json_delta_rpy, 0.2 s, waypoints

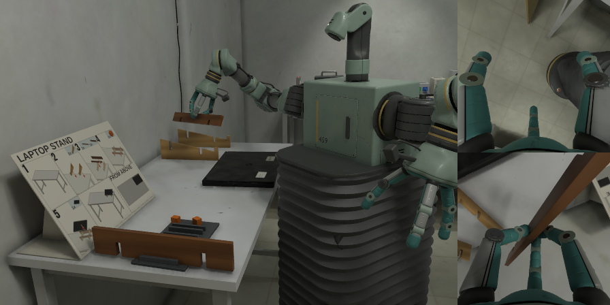R 254 -595 980, 45 -16 -88, 89 2 45, 5, tips 0 -15 145, 6 7 143, -3 6 144. L 305 389 920, 31 -15 -94, 16 -97 20, 142, tips 0 82 147, 70 -41 147, -71 -41 146. Base. Camera 890 793 1245, -47 -84 -27, -87 50 -5

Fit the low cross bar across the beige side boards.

{"right": {"position": {"x": -42.7, "y": -55.3, "z": -22.5}, "rotation": {"roll": 0.5, "pitch": 5.5, "yaw": -12.0}, "grip": 0.30, "thumb": {"thumb_x": 0.0, "thumb_y": 33.9, "thumb_z": -25.7}, "index": {"index_x": -33.1, "index_y": -22.3, "index_z": -37.0}, "middle": {"middle_x": 35.4, "middle_y": -25.5, "middle_z": -44.7}}, "left": {"position": {"x": 0.2, "y": -0.1, "z": 0.3}, "thumb": {"thumb_x": 0.0, "thumb_y": -0.1, "thumb_z": 0.0}, "index": {"index_x": 0.3, "index_y": 0.3, "index_z": 0.0}, "middle": {"middle_x": 0.0, "middle_y": -0.1, "middle_z": -0.1}}, "base": {"forward": -0.1, "left": 0.0, "turn_left": 0.0}}
